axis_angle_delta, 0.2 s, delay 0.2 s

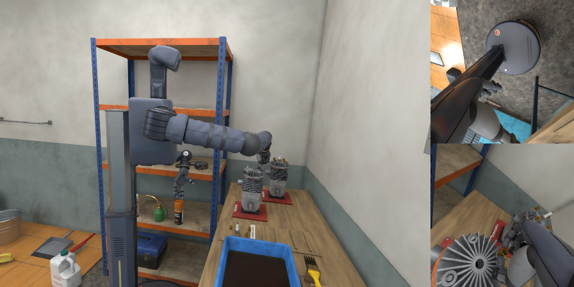R 604 115 256, 0 0 -100, 41 91 0, 9, tips 18 30 106, 18 64 108, 6 43 74, -10 40 64, -21 39 59. L 199 149 119, 26 -88 -40, 57 -20 80, 96, tips 15 12 123, 21 -106 124, 4 -106 125, -13 -107 122, -28 -104 102. Base. Camera 116 -969 602, 20 96 -18, 98 -19 5

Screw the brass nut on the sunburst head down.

right position: -0.1 0.2 -0.1; rotation: 0.00 0.01 1.00 27.7; gripper: 0.5; thumb: 0.0 0.3 -0.1; index: 0.0 -0.5 -0.1; middle: 0.0 0.0 0.0; ring: -0.1 0.1 0.1; little: 0.0 0.0 0.0
left position: 0.0 0.0 0.0
base: 0.0 0.0 0.0
